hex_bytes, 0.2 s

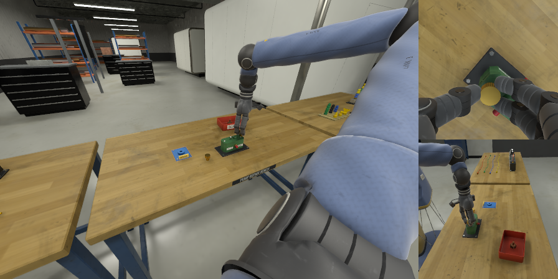R 175 373 702, 0 100 1, -45 1 -89, 16, tips 0 -20 176, 15 17 177, -15 19 178. Camera 475, 0 52 85, 100 0 0

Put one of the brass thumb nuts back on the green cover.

8078187FD7FD808C64FE2800800800800800800800800800
